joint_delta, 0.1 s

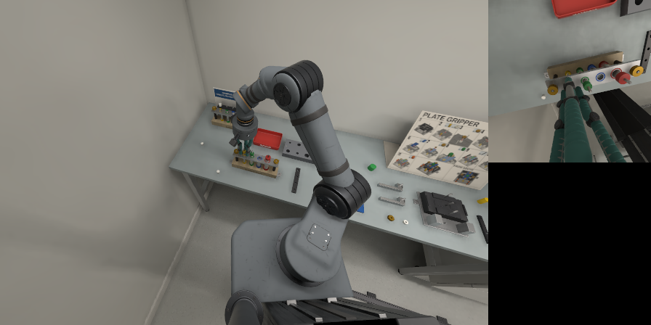R joints 37 -72 42 95 -12 49 11, 515 140 126, 0 1 -100, 17 -98 -1, 22. Torso joints 854. Camera 9 166 824, 54 -2 -84, -5 -100 0

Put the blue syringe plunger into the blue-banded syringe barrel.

R492509469499489537489500
